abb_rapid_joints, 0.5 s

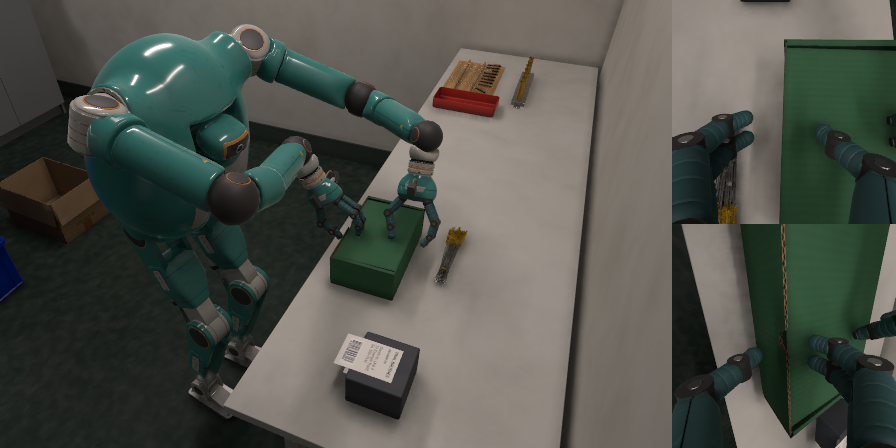R joints 94 23 -88 109 42 -85 105, 438 71 79, 55 8 -83, 83 11 55, 46, tips 0 -31 146, 12 32 147, -12 32 147. L joints 68 41 -40 76 -99 76 -137, 588 96 103, 10 -49 -87, -99 -11 -6, 62, tips 0 41 145, 12 -39 147, -12 -39 147. Torso joints 457. Base. Camera 900 -790 894, -39 67 -63, 87 50 0
T_ROB_R: MoveAbsJ [93.5,22.8,-88.5,108.7,42.1,-84.9,104.5], vmax, fine, tool0;
T_ROB_R: g_MoveTo 46.2;
T_ROB_R: Set_thumb [0.0,-31.1,145.6];
T_ROB_R: Set_index [11.5,32.3,146.8];
T_ROB_R: Set_middle [-11.5,32.2,146.8];
T_ROB_L: MoveAbsJ [68.1,40.6,-39.6,76.2,-99.2,76.4,-137.3], vmax, fine, tool0;
T_ROB_L: g_MoveTo 62.3;
T_ROB_L: Set_thumb [0.0,40.6,145.3];
T_ROB_L: Set_index [11.5,-38.8,146.5];
T_ROB_L: Set_middle [-11.5,-38.7,146.6];
Set_torso [456.6];
Set_base [0.0,0.0,0.0];

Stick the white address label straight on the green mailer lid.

T_ROB_R: MoveAbsJ [88.4,46.7,-96.1,132.1,18.6,-79.6,108.2], vmax, fine, tool0;
T_ROB_R: g_MoveTo 35.4;
T_ROB_R: Set_thumb [0.0,-23.2,144.6];
T_ROB_R: Set_index [11.5,28.0,145.8];
T_ROB_R: Set_middle [-11.5,28.9,146.3];
T_ROB_L: MoveAbsJ [66.5,44.3,-39.0,85.8,-102.9,74.3,-132.5], vmax, fine, tool0;
T_ROB_L: g_MoveTo 31.3;
T_ROB_L: Set_thumb [0.0,27.4,145.4];
T_ROB_L: Set_index [11.5,-25.4,146.6];
T_ROB_L: Set_middle [-11.5,-25.3,146.7];
